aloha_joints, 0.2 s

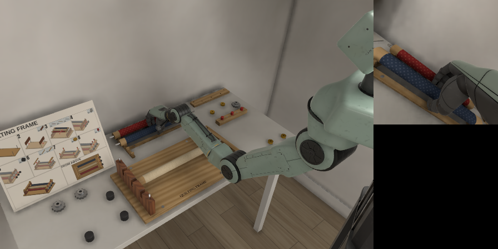R joints 19 35 67 -1 -50 0, 825 -238 853, 24 -9 -97, 91 -32 26, 43, tips 19 25 148, 31 88 150, 8 88 150, -14 48 79. Torso joints 609. Base. Camera 55 718 1871, 41 -66 -63, -83 -55 4
[0.331, 0.604, 1.171, -0.011, -0.868, 0.007, 0.38, 0.019, 0.025, 0.148, 0.031, 0.088, 0.150, 0.008, 0.088, 0.150, -0.014, 0.048, 0.079, 0.609, 0.000, 0.000, 0.000]

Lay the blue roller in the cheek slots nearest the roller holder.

[0.331, 0.603, 1.169, -0.011, -0.865, 0.007, 0.33, 0.019, 0.029, 0.148, 0.031, 0.083, 0.150, 0.008, 0.083, 0.150, -0.014, 0.048, 0.080, 0.609, 0.000, 0.000, 0.001]
